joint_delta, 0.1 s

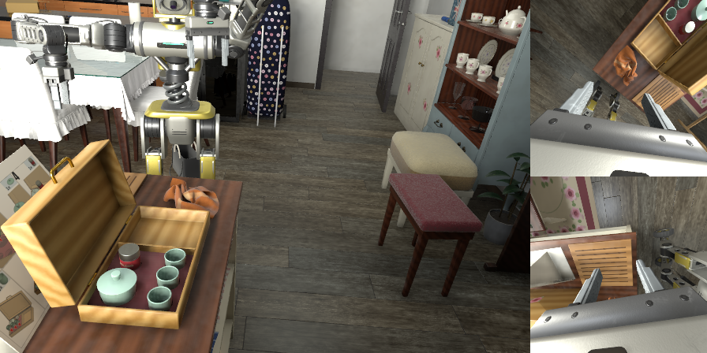R joints 112 82 -103 124 -86 91 -48, 354 -334 271, 10 0 -99, -99 0 -10, 61. L joints 138 19 -126 69 -48 91 -121, 504 149 458, 8 4 -100, 38 -92 -1, 86. Torso joints 475. Base. Camera 1645 204 726, -87 10 -48, 8 100 6

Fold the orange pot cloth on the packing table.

R501500501500501501500500 L500499497600456429812489 B500500500
